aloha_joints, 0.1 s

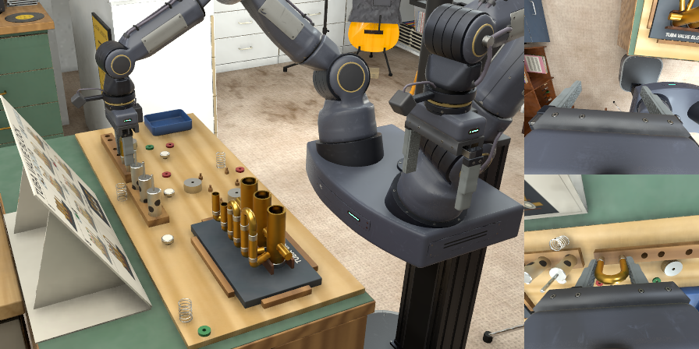R joints 8 43 3 73 -25 64 5, 569 -294 927, 0 0 -100, 0 -100 0, 53. L joints 1 -17 -12 106 -23 86 -12, 266 376 1124, 0 0 -100, 0 -100 0, 110. Torso joints 513. Base. Camera 856 996 1583, -39 -79 -48, -90 44 1
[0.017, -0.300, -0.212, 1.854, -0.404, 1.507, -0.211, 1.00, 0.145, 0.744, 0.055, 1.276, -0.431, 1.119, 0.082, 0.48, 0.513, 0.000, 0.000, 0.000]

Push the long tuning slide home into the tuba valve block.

[0.017, -0.301, -0.212, 1.854, -0.404, 1.507, -0.211, 1.00, 0.140, 0.732, 0.057, 1.269, -0.427, 1.140, 0.080, 0.39, 0.513, 0.000, 0.000, 0.000]
